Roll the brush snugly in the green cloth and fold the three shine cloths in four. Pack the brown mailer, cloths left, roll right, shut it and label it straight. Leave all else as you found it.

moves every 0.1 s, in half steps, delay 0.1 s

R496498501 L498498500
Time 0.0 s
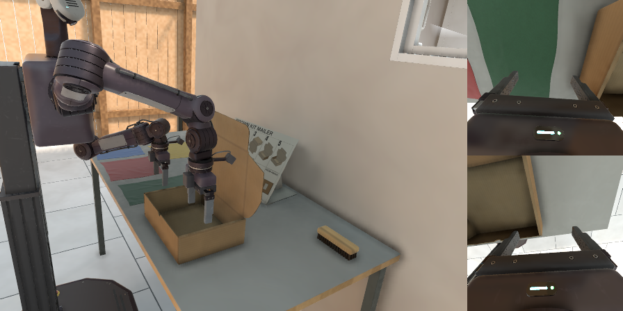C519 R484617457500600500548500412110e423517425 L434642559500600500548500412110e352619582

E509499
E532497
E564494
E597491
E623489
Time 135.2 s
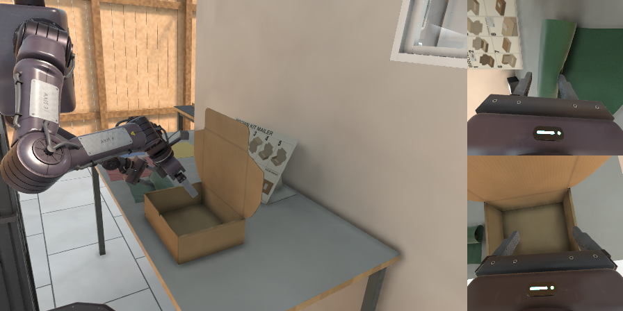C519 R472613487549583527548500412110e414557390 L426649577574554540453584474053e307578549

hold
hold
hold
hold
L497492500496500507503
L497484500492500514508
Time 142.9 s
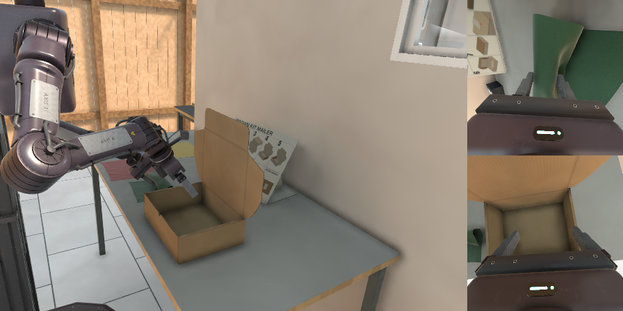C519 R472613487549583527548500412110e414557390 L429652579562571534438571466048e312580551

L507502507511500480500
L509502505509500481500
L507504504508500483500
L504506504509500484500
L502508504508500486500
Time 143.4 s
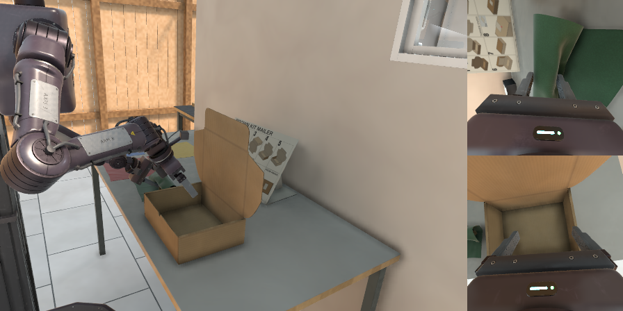C519 R472613487549583527548500412110e414557390 L432652580574554540452584474048e313580550

L500512503507500487500
L499512501
L499510501500500500500
hold
hold
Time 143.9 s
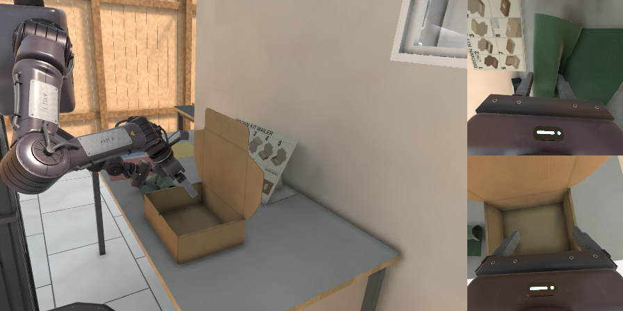C519 R472613487549583527548500412110e414557390 L432653580578546542460589478048e314581549

L497508500
L497508500500500503510
L497512500499500504507
L497516500497500506500
hold
L496516502497500506500
hold
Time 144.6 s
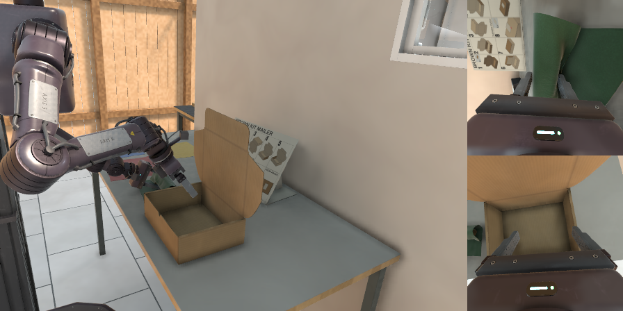C519 R472613487549583527548500412110e414557390 L432653580578546543459589478052e315581549

hold
hold
hold
L471504487497500506500
L447494475495500509505
L448482474492500512500
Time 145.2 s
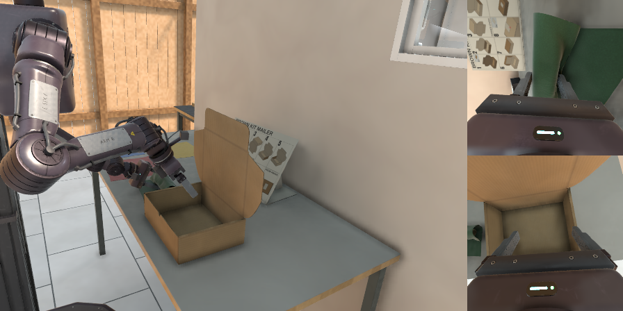C519 R472613487549583527548500412110e414558390 L429653579577549542457587477054e310579548

L464472483491500516510
L481472491488500522500
L494476497485500527512e494496503
L503478503484500529500
L503480503484500529507
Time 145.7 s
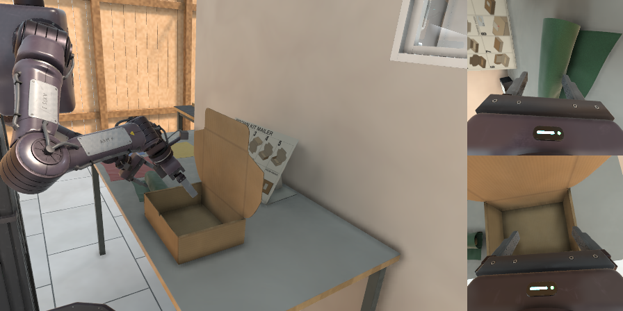C519 R472613487549583527548500412110e414557390 L423647575565567535441574468072e305576549

L501484501485500527500
L500490500485500527500
L503496503484500529500
L503502503484500529500
L504504504485500527500
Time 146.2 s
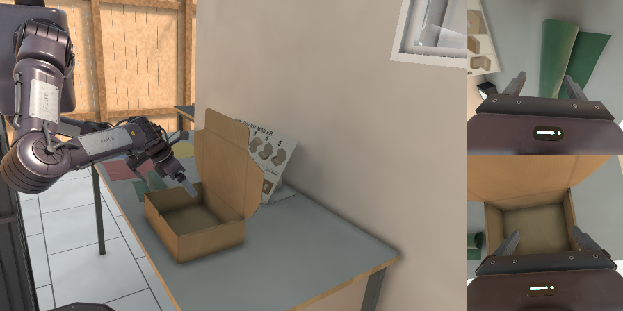C519 R472613487549583527548500412110e414557390 L424644576544587524424550459079e313580550

L506504505484500529503
L507502507484500529500
L509502505485500527504
L510502507485500527500
L513500509484500529500
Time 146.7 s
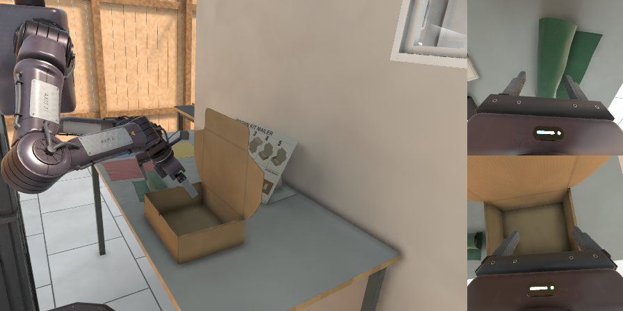C519 R472613487549583527548500412110e414557390 L426645578519598511414522453083e332585546

L513500509484500529500
L514500508485498525500
L509498505491500516500
hold
hold
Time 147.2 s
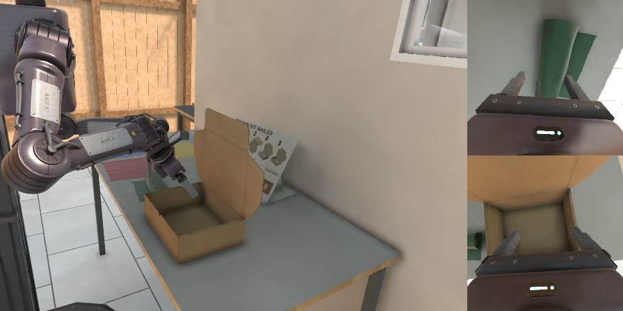C519 R472613487549583527548500412110e414557390 L430645579498600499412498452083e347585547

hold
L481504491500498497500
L470508483501498496503
L471516484
L481524491503500497500
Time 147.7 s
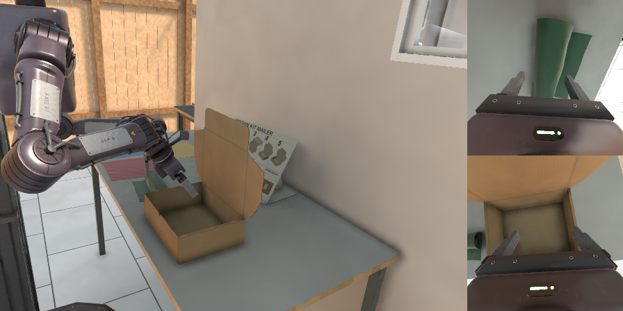C519 R472613487549583527548500412110e414557390 L426647577499600500413499452083e341586544

L490534496
L496536502
L499522501
L499506501
L497500500
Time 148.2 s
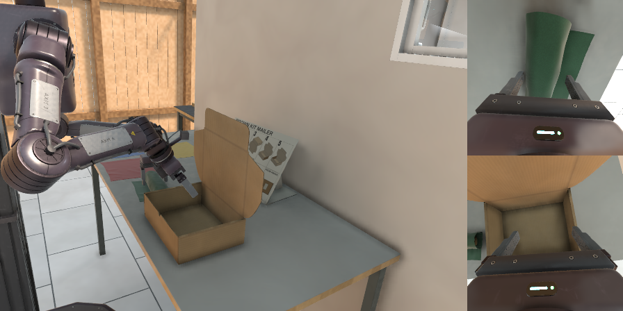C519 R472613487549583527548500412110e414557390 L425654576500600501413501452086e340586545

hold
hold
hold
L499498501499500499496
hold
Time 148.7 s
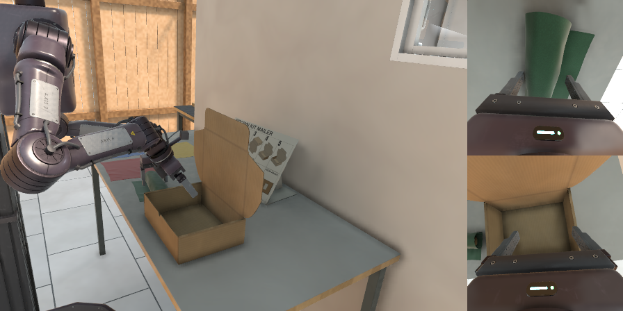C519 R472613487549583527548500412110e414557390 L424654576500600501413501452086e340586545

L497500500500500500500
L497500500
L499498501500500500496
hold
L497500500500500500496
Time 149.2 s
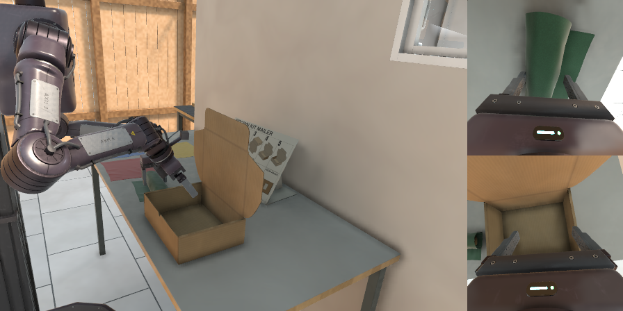C519 R472613487549583527548500412110e414557390 L424654576501600500412501452078e340586545

hold
L497500500500500500496
hold
L497498500500500500496
hold
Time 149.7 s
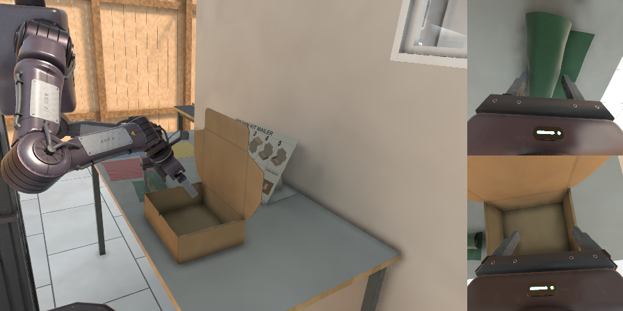C519 R472613487549583527548500412110e414557390 L424654576500600500412500452066e340586545

L499498501500500500496
hold
L497500500500500500496
hold
L497500500501500499496
